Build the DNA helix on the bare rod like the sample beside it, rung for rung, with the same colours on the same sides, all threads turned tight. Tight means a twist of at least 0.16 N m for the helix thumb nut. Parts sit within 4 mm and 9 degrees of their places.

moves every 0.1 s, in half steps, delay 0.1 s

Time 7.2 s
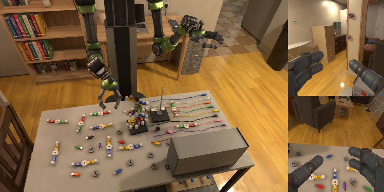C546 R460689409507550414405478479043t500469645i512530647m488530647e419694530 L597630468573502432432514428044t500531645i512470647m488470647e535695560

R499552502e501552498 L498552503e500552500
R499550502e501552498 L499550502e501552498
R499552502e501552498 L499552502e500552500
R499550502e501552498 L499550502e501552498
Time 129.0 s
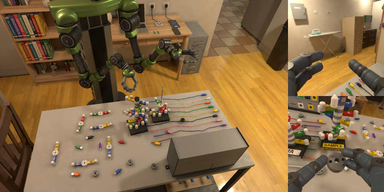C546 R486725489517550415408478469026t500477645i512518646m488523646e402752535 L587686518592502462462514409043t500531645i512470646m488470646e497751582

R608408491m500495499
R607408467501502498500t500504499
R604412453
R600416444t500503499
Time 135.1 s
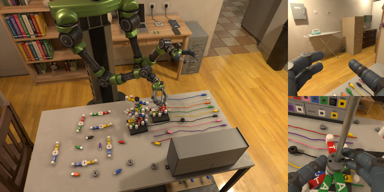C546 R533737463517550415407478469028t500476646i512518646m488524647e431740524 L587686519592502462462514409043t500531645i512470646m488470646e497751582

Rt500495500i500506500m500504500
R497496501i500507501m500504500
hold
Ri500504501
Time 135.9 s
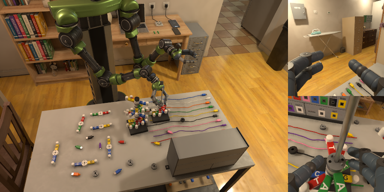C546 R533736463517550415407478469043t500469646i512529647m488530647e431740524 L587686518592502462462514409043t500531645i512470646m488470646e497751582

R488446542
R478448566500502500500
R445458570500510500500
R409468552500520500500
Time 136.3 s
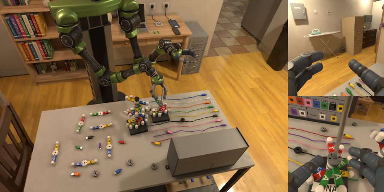C546 R530727472516550415407478470044t500469646i512530647m488530647e432740528 L587686519592502462462514409043t500531645i512470646m488470646e497751582

R376482522500524500500
R360492499500526500500
R353502480500524500500
R353506468499524502500
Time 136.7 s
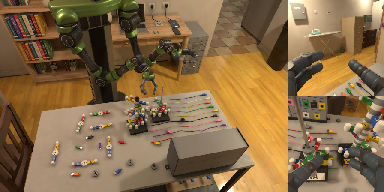C546 R508725474504550414404479483044t500469646i512530647m488530647e420746530 L587686518592502461462514409043t500531645i512470646m488470646e497751582

R354510460499524502500
R357510454499522502500
R359514447500522500500
R362514441500522500500
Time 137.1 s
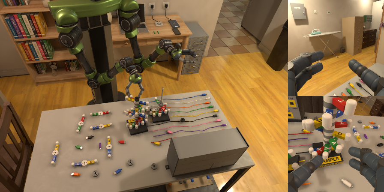C546 R483727466493550414402479495044t500469646i512530647m488530647e405751530 L587686519592502461462514409043t500531645i512470646m488470646e497751582

R365516436500522500500
R368518433499522502500
R371520428499520502500
R373520424500520500500
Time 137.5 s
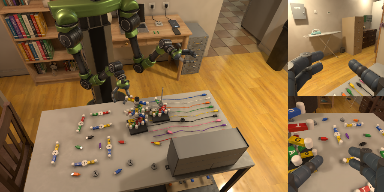C546 R459730454482550415403478508044t500469646i512530647m488530647e392754532 L587686518592502461462514409043t500531645i512470646m488470646e498751582

R378520420500518500500
R380520417500518500500
R381522415499516502500
R382522413500516500500
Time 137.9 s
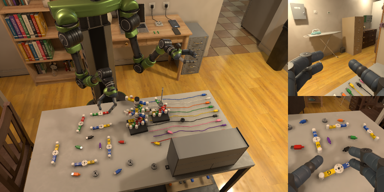C546 R438734440473550418404478518044t500469646i512530647m488530647e385754535 L587686518592502461462514409043t500531645i512470646m488470646e498751582

R386522411498516499500
R387522409498516499500
R387524409499516502500
R387524409499514502500
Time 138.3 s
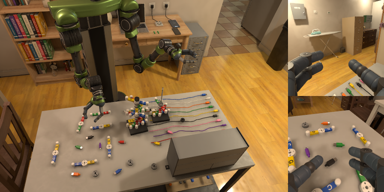C546 R418739424466550421406478527044t500469646i512530647m488530647e384754535 L587686518592502461462514409043t500531645i512470646m488470646e498751582

R388524408500514500500
R388526408500514500500
R389528406500514500500
R388528408497512501500
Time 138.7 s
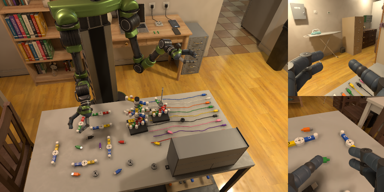C546 R399743408459551424409478534044t500469646i512530647m488530647e385754528 L587686518592502461462514409043t500531645i512470646m488470646e498751582

R389530409497512501500
R393534414500514500500
R409538426500514500500
R430540443500514500500
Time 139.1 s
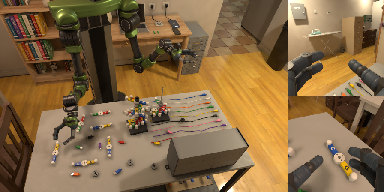C546 R380749392453550427412478542044t500469646i512530647m488530647e384753519 L587686518592502461462514409043t500531645i512470646m488470646e498751582

R459530468
R481514486
hold
hold
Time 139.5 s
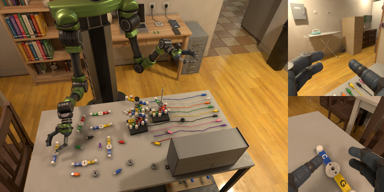C546 R374753388451550429413478545044t500469646i512530647m488530647e383752516 L587686518592502462462514409043t500531645i512470646m488470646e497751582

hold
hold
hold
R501498503
R502498504
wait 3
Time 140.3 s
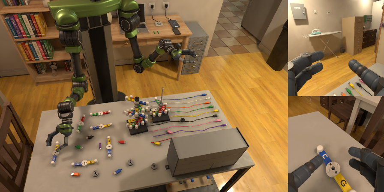C546 R375753388451550429413478545044t500469646i512530647m488530647e383752516 L587686518592502462462514409043t500531645i512470646m488470646e497751582

R496524495
R492548490
R492562490
R493556496
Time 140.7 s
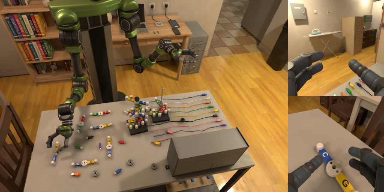C546 R374760387450550429413478545044t500469646i512530647m488530647e383752517 L587686518592502462462514409043t500531645i512470646m488470646e497751582

R497544501
R499532502t500504500i500496500m500495500
R499518502t500505500i500495500
Rt500505500i500495500m500495500
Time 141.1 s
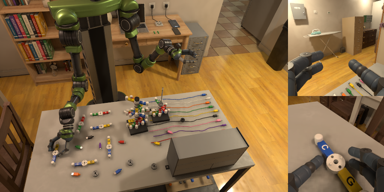C546 R374766386451550429413478545038t500471646i512527647m488527647e383752518 L587686518592502462462514409043t500531645i512470646m488470646e497751582

Rt500505500i500495500m500495500
Rt500501500i500499500m500499500
Rt500508497i500494498m500493498
Rt500518494i500486496m500486496
Rt500526489i500480493m500479493
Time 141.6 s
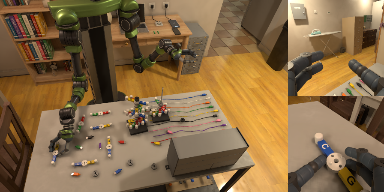C546 R374766386451550429413479545028t500477644i512521646m488523646e383753518 L587686518592502462462514409043t500531645i512470646m488470646e497751582

R499498502t500520492i500486495m500480493
R499486502t500516494i500493498m500479493
R499472502t500509498i500502502m500480495
R503446507500496500500t500503500i500507504m500485496
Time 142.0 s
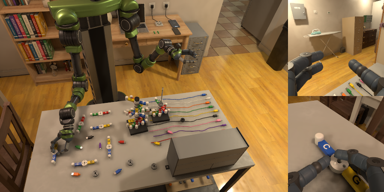C546 R374765386451550429413478545016t500483643i512506641m488526647e383752518 L587686518592502462462514409043t500531645i512470646m488470646e497751582

R509426515500490500500t500498502i500512505m500490498
R531408538500484500500t500498501i500511503m500492498
R552402557500478500500m500493498
R573402573500476500500
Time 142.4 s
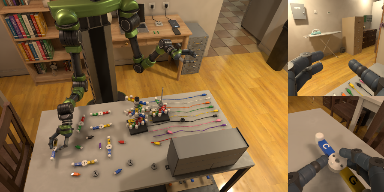C546 R377753390455550426411478539026t500478645i512517645m488524647e383753519 L587686518592502462462514409043t500531645i512470646m488470646e497751582

R583404575500476500500
R594408572500478500500
R599410568500478500500t500505499i500499500m500493498
R601412564500480500500t500506499i500497500m500492498
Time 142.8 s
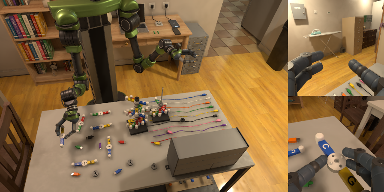C546 R392736402466550420406478526027t500477645i512519646m488523647e385753522 L587686518592502462462514409043t500531645i512470646m488470646e497751582

R603412561500480500500t500507498m500491498
R607414559500480500500i500498499
R612416555500480500500t500505499m500492498
R613418553500480500500t500503499i500501500m500493498
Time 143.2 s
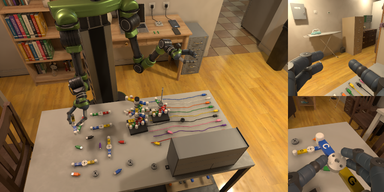C546 R410722413476550417404478515024t500478645i512516645m488523647e389752517 L587686518592502462462514409043t500531645i512470646m488470646e497751582

R615420549501480498500t500501500i500503501m500494499
R615422549501478498500m500495499
R616424548501478498500t500501500
R619426547500478500500i500502501
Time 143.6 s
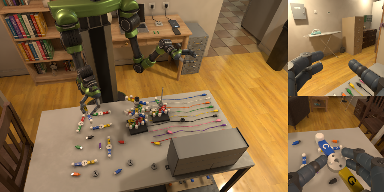C546 R431708421486550415402478503027t500477646i512518646m488523647e400748508 L587686518592502462462514409043t500531645i512470646m488470646e497751582

R620428545498480499500m500496499
R622434546500480500500
R623438547500480500500
R624444550500478500500i500501500m500497499
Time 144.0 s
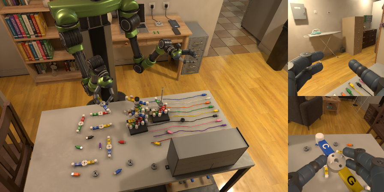C546 R452696429497550413403478491028t500477646i512520646m488523647e415742502 L587686518592502462462514409043t500531645i512470646m488470646e497751582

R626448554501476498500
R627456557501476498500
R627464561501476498500
R625474567498478499500m500496499
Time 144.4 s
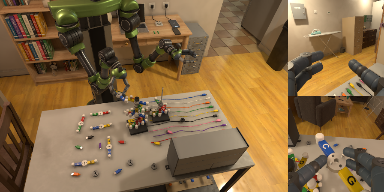C546 R475687439508550414405478478028t500477646i512521646m488523647e429734503 L587686518592502462462514409043t500531645i512470646m488470646e497751582

R622482573498478499500t500503499i500499500m500495499
R621494579498478499500
R616504585500476500500
R611516591500478500500
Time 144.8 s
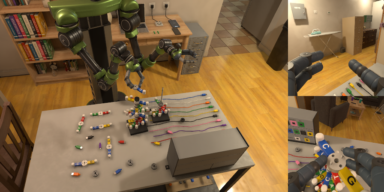C546 R497685451519550415409478466027t500477646i512520646m488523647e439731510 L587686519592502462462514409043t500531645i512470646m488470646e497751582

R604524594501478498500m500496499
R598532597501482498500
R589536597501482498500t500502500
R573534584500486500500
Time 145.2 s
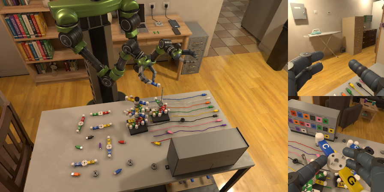C546 R516690468529550419413478455027t500477646i512520646m488523647e442731520 L587686519592502462462514409043t500531645i512470646m488470646e497751582

R554528566500490500500
R530516539500494500500i500501500
Rt500502499m500497499
hold
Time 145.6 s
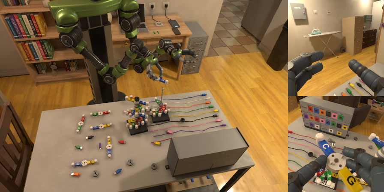C546 R526694479534550420416478451028t500477646i512520646m488523647e442732524 L587686519592502462462514409043t500531645i512470646m488470646e497751582

hold
Rm500496499
Rt500504499i500498500m500495499
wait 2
R496498500
